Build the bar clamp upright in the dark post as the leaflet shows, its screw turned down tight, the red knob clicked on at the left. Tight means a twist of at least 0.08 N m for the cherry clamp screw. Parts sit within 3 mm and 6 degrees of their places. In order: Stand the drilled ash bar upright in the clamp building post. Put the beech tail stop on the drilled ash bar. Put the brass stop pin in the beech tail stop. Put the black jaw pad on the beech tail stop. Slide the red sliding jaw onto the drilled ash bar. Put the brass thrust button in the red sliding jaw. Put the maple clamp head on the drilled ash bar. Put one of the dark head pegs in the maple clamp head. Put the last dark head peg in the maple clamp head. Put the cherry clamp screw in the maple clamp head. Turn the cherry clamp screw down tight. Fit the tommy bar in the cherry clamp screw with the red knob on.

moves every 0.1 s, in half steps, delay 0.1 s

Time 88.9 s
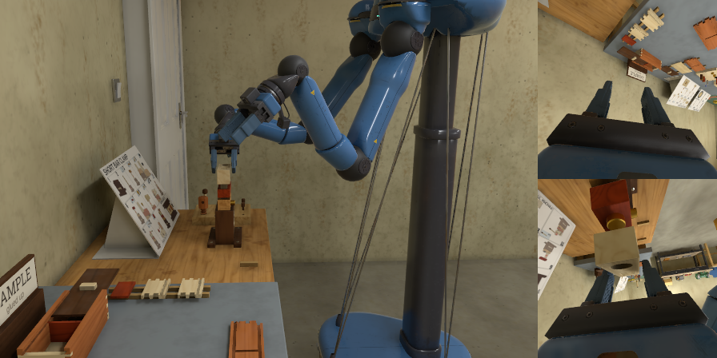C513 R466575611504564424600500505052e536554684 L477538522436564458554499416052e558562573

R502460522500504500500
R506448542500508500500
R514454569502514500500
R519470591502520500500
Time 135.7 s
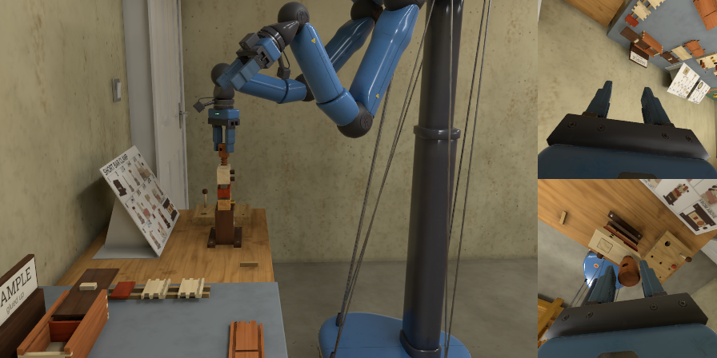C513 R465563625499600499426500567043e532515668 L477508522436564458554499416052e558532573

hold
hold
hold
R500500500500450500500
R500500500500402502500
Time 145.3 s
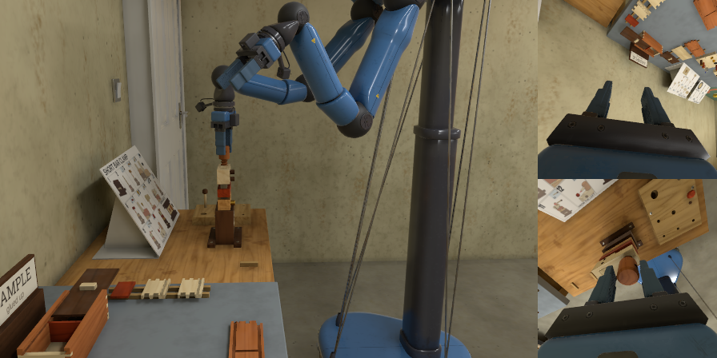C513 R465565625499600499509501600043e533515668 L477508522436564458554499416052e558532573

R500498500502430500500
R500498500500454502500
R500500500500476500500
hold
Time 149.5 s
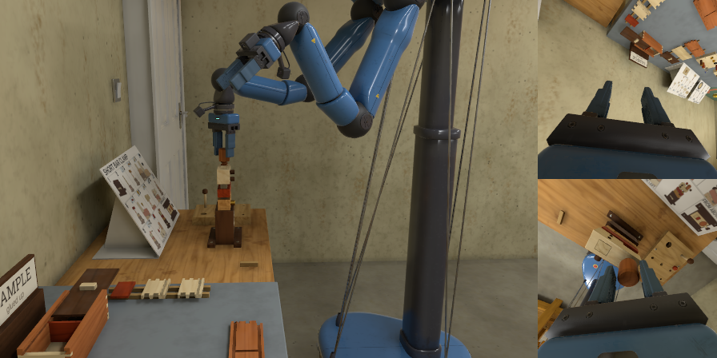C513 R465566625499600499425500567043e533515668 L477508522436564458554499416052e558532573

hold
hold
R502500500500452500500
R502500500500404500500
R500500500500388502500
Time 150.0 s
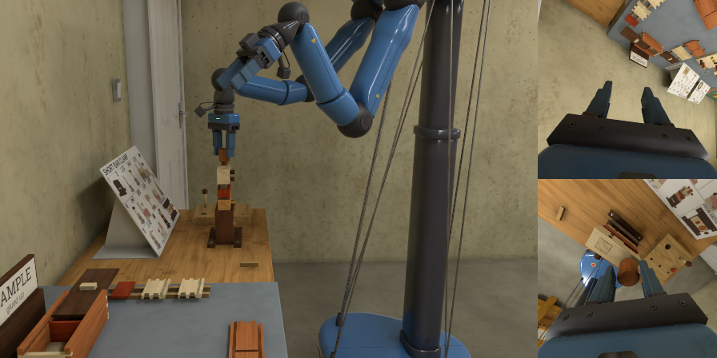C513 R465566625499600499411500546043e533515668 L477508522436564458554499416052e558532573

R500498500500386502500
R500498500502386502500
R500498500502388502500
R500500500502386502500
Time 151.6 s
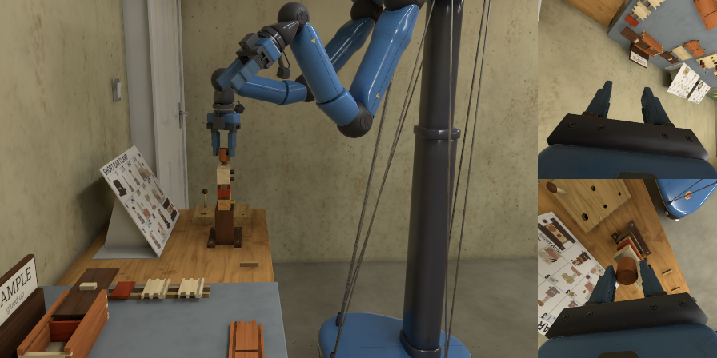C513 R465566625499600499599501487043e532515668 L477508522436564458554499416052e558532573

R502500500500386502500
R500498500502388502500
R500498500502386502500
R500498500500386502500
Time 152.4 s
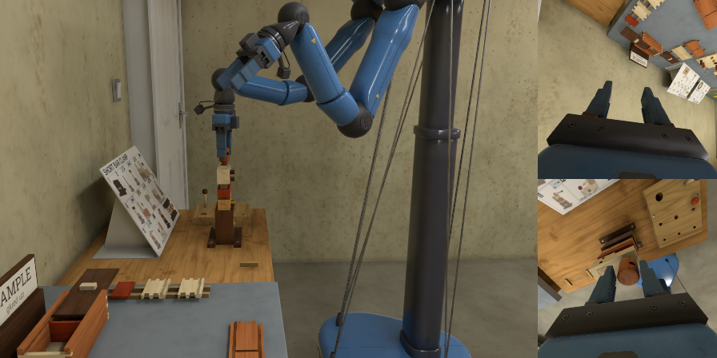C513 R465566625499600499501501600043e533515668 L477508522436564458554499416052e558532573

R500498500500452500500
R500500500500476500500
hold
hold
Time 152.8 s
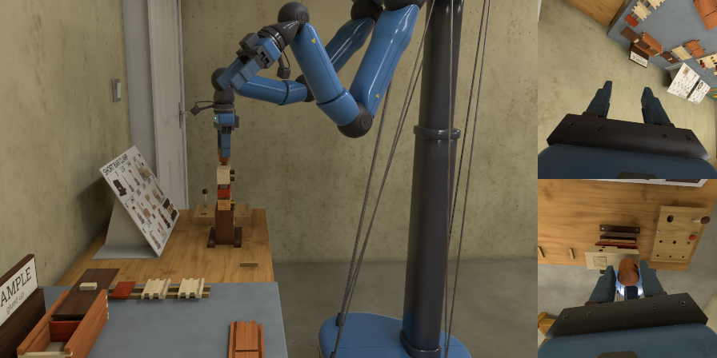C513 R465567625499600499471501596043e532515668 L477508522436564458554499416052e558532573

hold
hold
hold
hold
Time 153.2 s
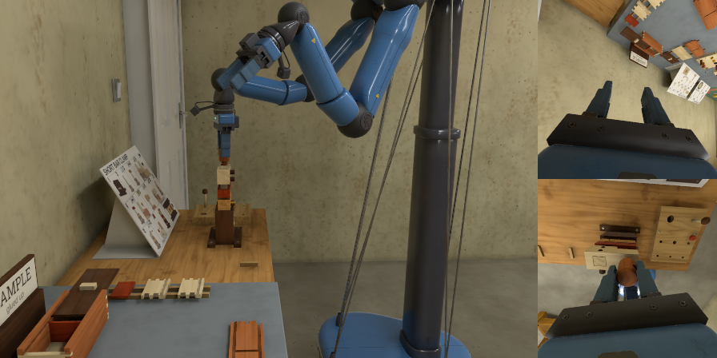C513 R465566625499600499471501596033e532515668 L477508522436564458554499416052e558532573

hold
R500500500500548500500
R500500500500596500500
R500500500498612500500
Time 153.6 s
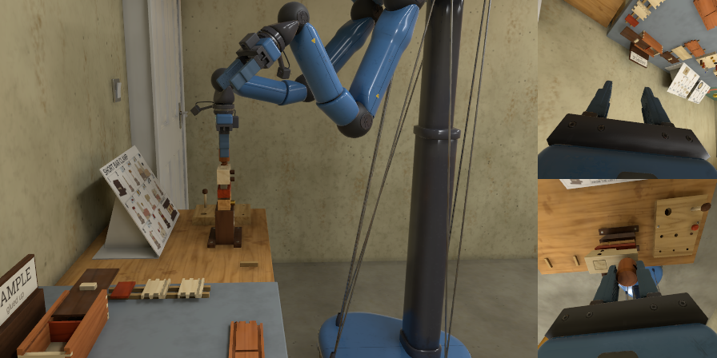C513 R465567625499600499496501600033e532515668 L477508522436564458554499416052e558532573

R502500500498614498500
R502500500498614498500
R500500498498614498500
R500500498498614498500
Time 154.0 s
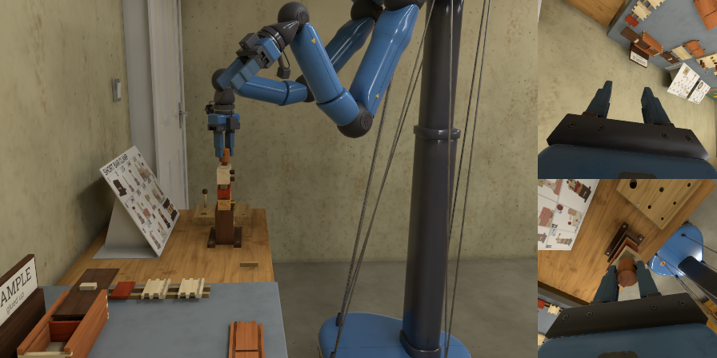C513 R465567625499600499581501559033e533515668 L477508522436564458554499416052e557532573

R500500498498614498500
R500500498498614498500
R500500500498614498500
R502500500498614500500
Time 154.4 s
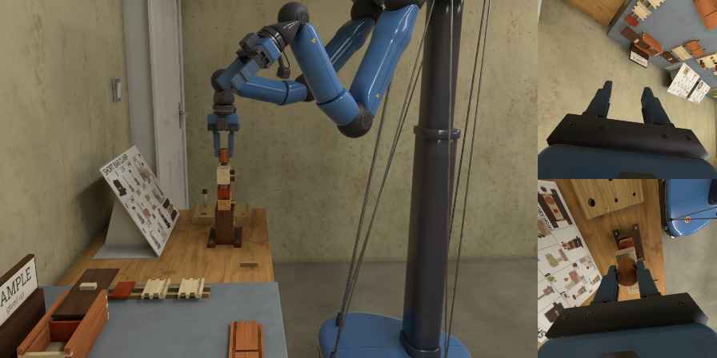C513 R465567625499600499597500476033e532515668 L477508522436564458554499416052e558532573

R502500500498614500500
R500500500498614498500
R500500500498614498500
R500500498498614498500
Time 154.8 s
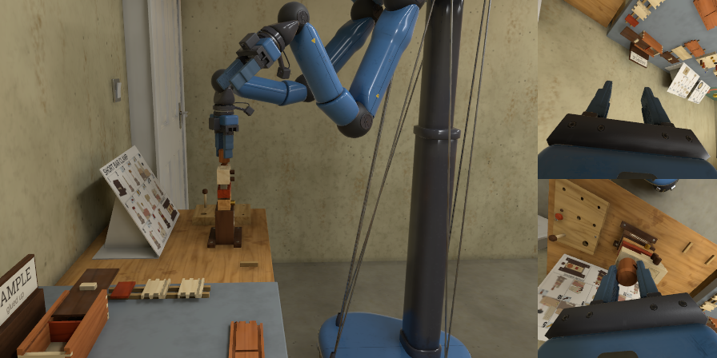C513 R465567625499600499544500410033e532515668 L477508522436564458554499416052e558532573

R500500498498614500500
R500500500498614500500
R500500500496614500500
R500500500496614500500
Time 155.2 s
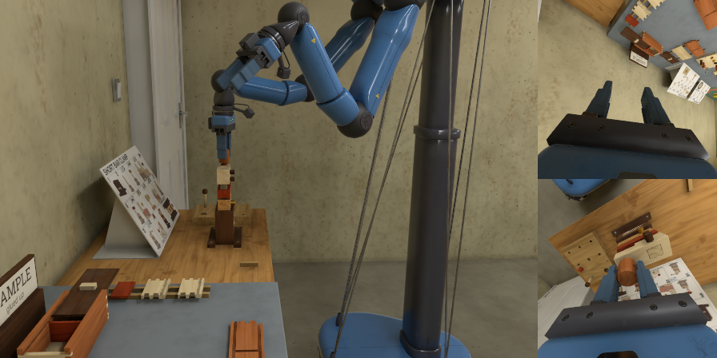C513 R465568625499600499459499409033e533515668 L477508522436564458554499416052e558532573

R500500498498614498500
R500500498498614498500
R500500500498614500500
R500500500498614500500
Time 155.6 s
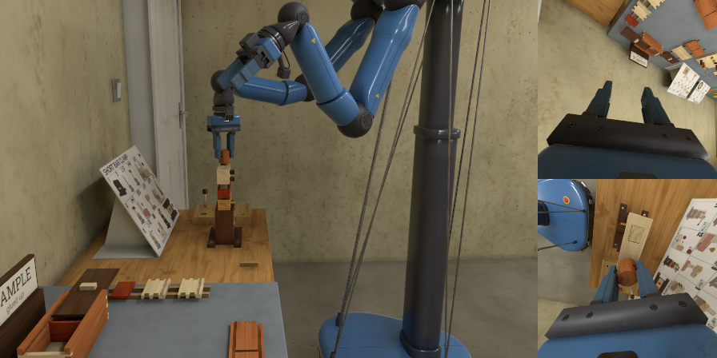C513 R465568625499600499404499472033e532515668 L477508522436564458554499416052e558532573

R500500500498612500500
R500500500498604500500
R500500500498592500510
R500500500498570500500
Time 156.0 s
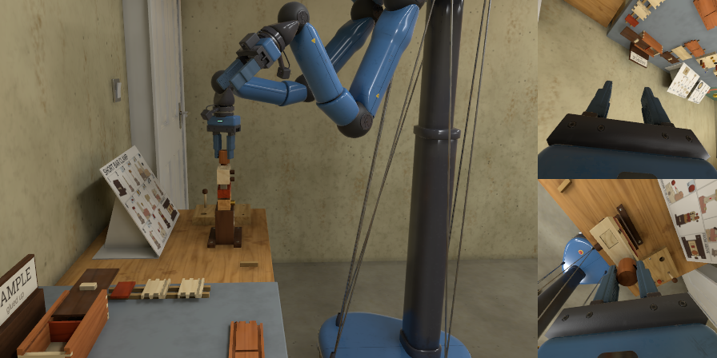C513 R465568625499600499409500542033e533515668 L477508522436564458554499416052e558532573

R500500500498548500500
R500500500500524500500
hold
R502498500500500500500
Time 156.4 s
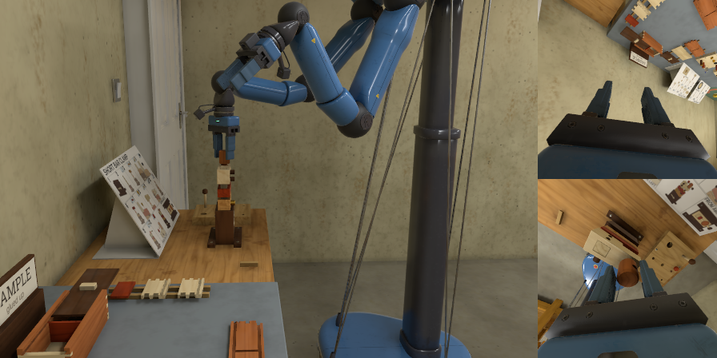C513 R465568625499600499426500567043e533515668 L477508522436564458554499416052e558532573

hold
R500500500
hold
hold
hold
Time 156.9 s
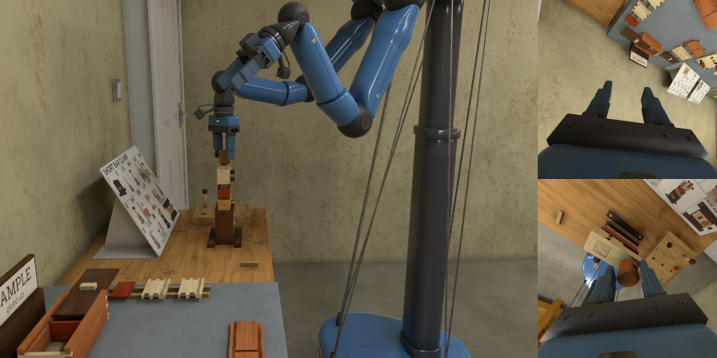C513 R465568625499600499426500567043e533515668 L477508522436564458554499416052e558532573

R500498500500452500500
R502498500500406502500
R502500500500390502500
R500500500502388502500
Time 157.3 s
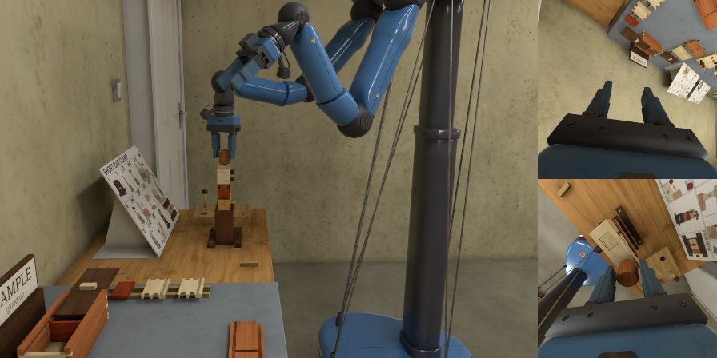C513 R465568625499600498401499516043e533516669 L477508522436564458554499416052e558532573

R500498500502388502500
R500500500502388502500
R500500500500388502500
R500500500500388500500
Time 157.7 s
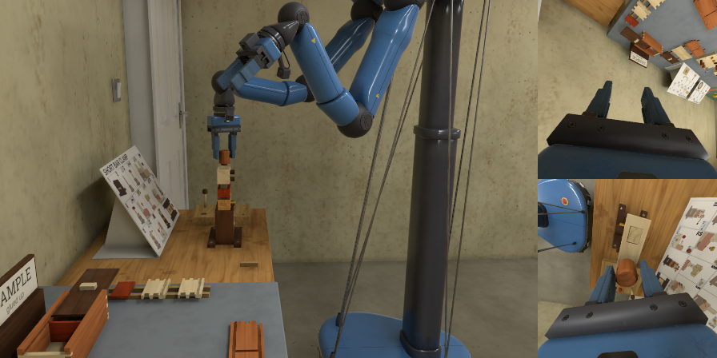C513 R465568625499600499423498436043e533515668 L477508522436564458554499416052e558532573

R500500502502388500500
R500498502502390502500
R502498500500390502500
R502500500500388502500
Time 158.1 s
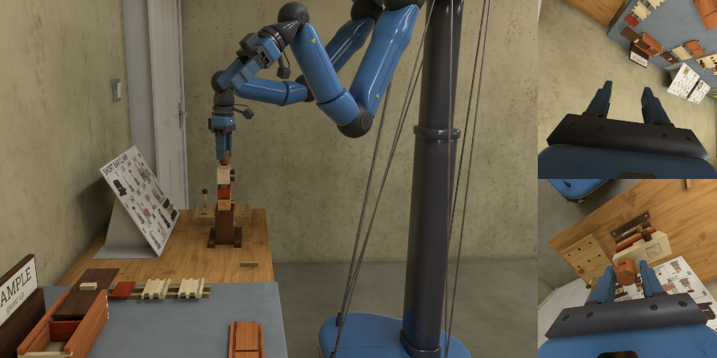C513 R465568625499600498497498400043e533515669 L477508522436564458554499416052e558532573

R500500500502388502500
R500500500502388502500
R500498500502388502500
R500498500502388502500
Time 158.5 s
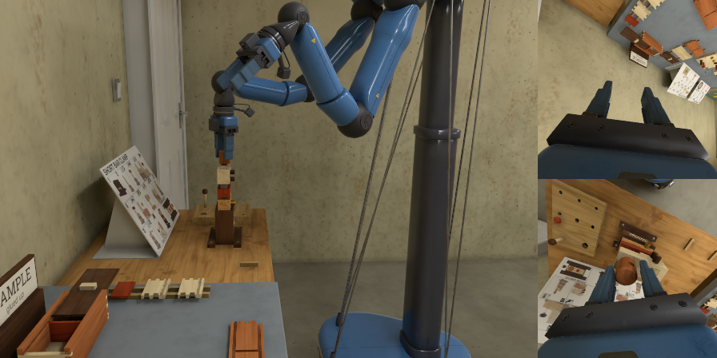C513 R465568625499600499574500433043e533515668 L477508522436564458554499416052e558532573

R502500500502388502500
R502500500500388500500
R500500500500388500500
R500498502502390502500
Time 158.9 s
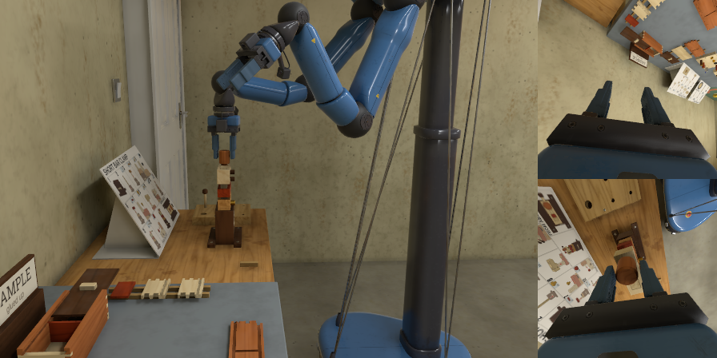C513 R465568625499600498600501501043e533515668 L477508522436564458554499416052e558532573

R500500502502390502500
R500500500500388502500
R500498500500388502500
R500498500502390502500
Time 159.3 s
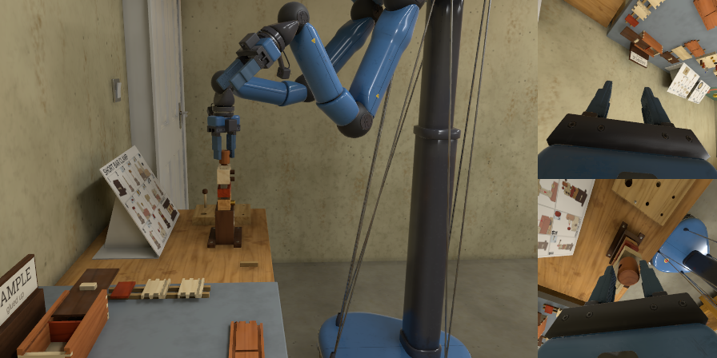C513 R465568625499600499556502583043e533515668 L477508522436564458554499416052e558532573

R500500500502398502500
R500500500500410502477
R502500500500432500500
R502498500500454500500
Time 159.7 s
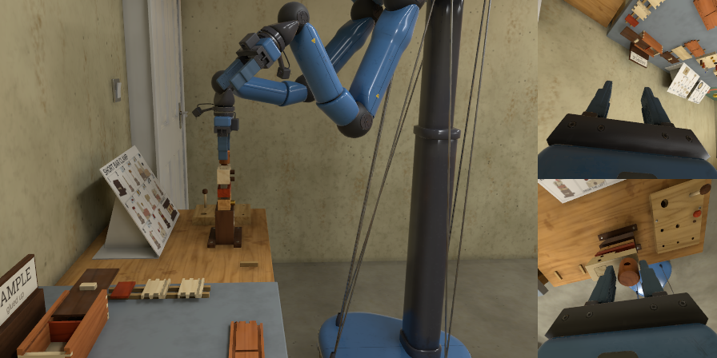C513 R465568625499600499493501600038e533515668 L477508522436564458554499416052e558532573

R500498500500476500500
hold
hold
hold
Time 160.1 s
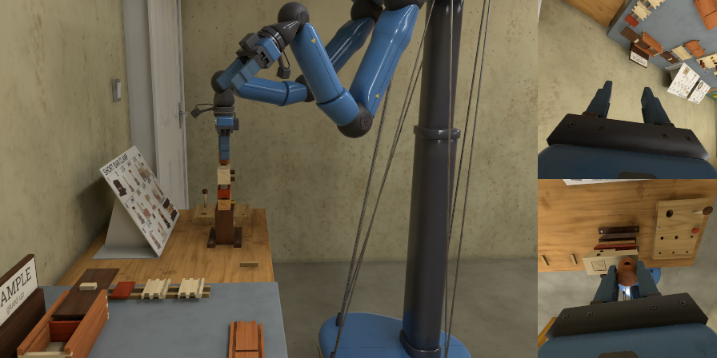C513 R465568625499600499482501598033e533515668 L477508522436564458554499416052e558532573

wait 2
R500500500498548500500
R500500500498596500500
R500500500498612498500
R500500500500612498500
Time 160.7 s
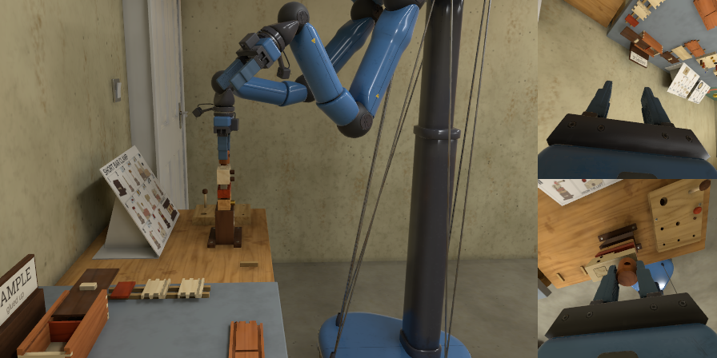C513 R465568625499600499528502596033e533515669 L477508522436564458554499416052e558532573

R502500500500614498500
R502500500498614500500
R500500500498614500500
R500500500498614498500
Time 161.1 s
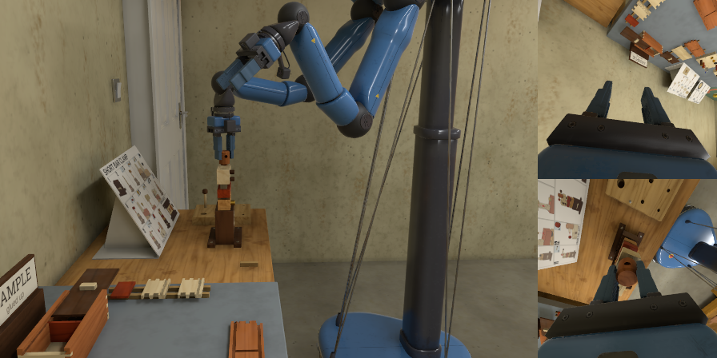C513 R465569625499600499591502540033e533515668 L477508522436564458554499416052e558532573

R500500498498614498500
R500500498498612498500
R500500500498612498500
R502500500498614500500
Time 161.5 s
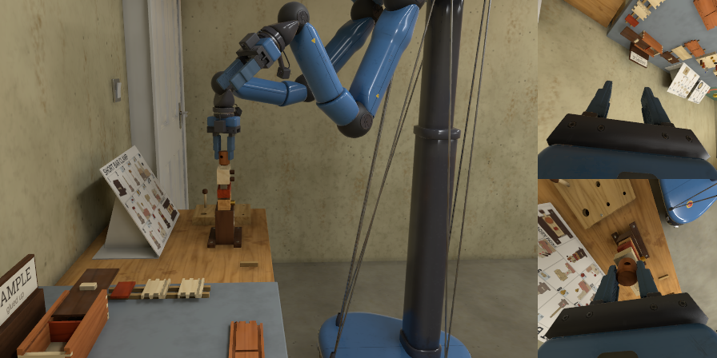C513 R465569625499600499590500456033e532515668 L477508522436564458554499416052e558532573

R502500500498614500500
R500500500498612498500
R500500498498612498500
R500500498498614500500
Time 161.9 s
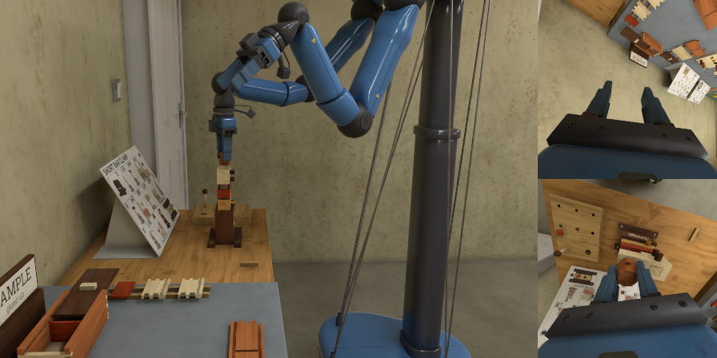C513 R465569625499600499525500403033e532515668 L477508522436564458554499416052e558532573

R500500500498614500500
R500500500496614498500
R500500500498614498500
R500500500498610500500
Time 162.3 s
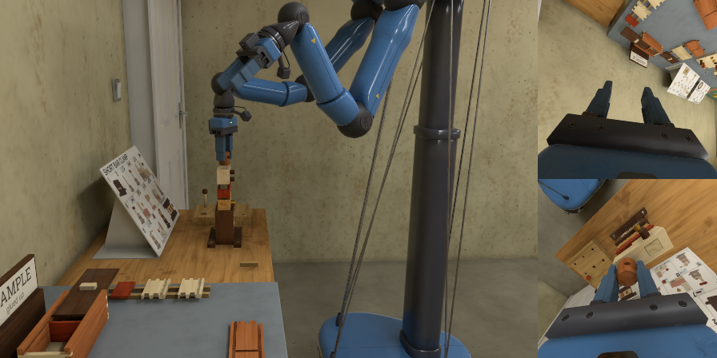C513 R465570625500600499441499419033e532515668 L477508522436564458554499416052e558532573

R500500500498602500500
R500500500498592500500
R500500498498572500500
R500498498500548500500
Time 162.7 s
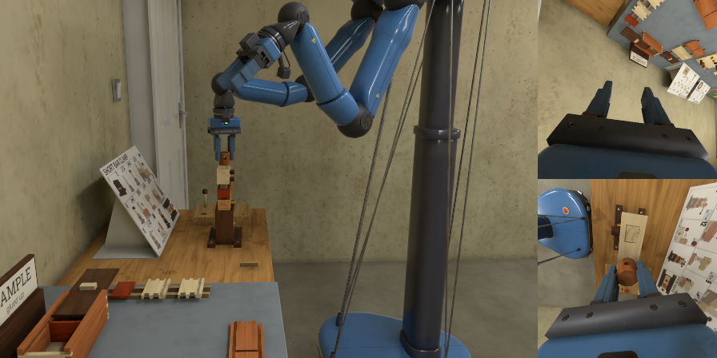C513 R465570625499600499404499473033e533515668 L477508522436564458554499416052e558532573

R498500500500526502500
hold
hold
hold
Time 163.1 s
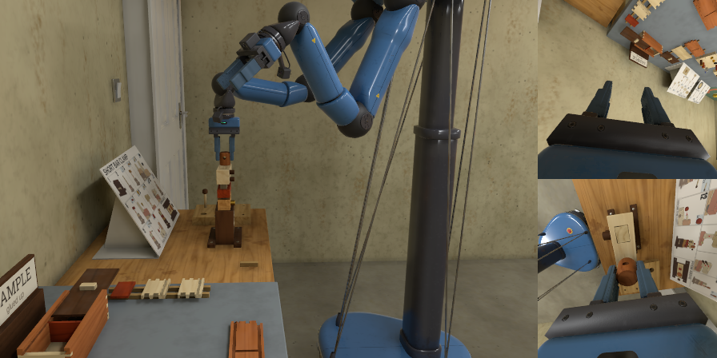C513 R465570625499600499400499494033e533515668 L477508522436564458554499416052e558532573

hold
R496500498498502500515 L498506516500504500500
L495514535500510500500
R498500500500500502500 L488530563500516498500
R498498500 L482544588502520496500
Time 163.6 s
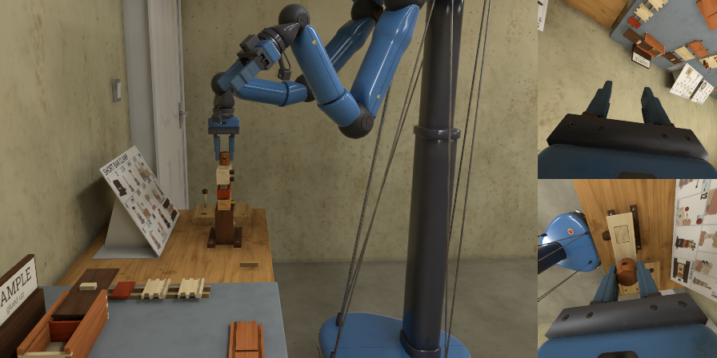C513 R465570625500600499400500495033e533515668 L477510527434564462549499413052e560534577

R498492500 L477550603502524496500
R500484502 L474552611502528496500
R503468508500496504500 L473554615502528496500
R504452520501490506500 L470552613504528496500
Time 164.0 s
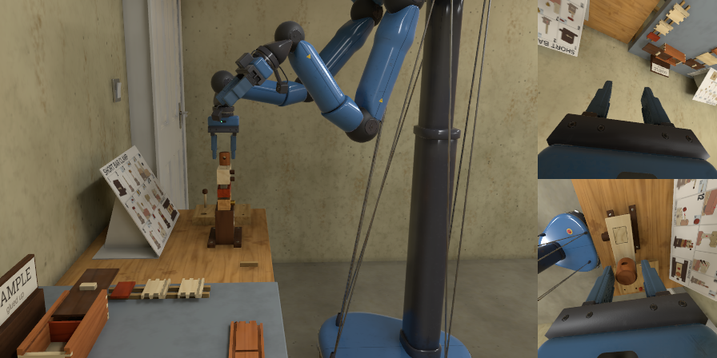C513 R465567625499600499400499494048e533516669 L471522550430567475532499405052e567538586

R502446540503476514500 L470550611504528496500
R500450562506462522500 L468550611502528496500
R498454581506452526500 L468552613502528496500
R492456591509446529500 L469550615502528496500
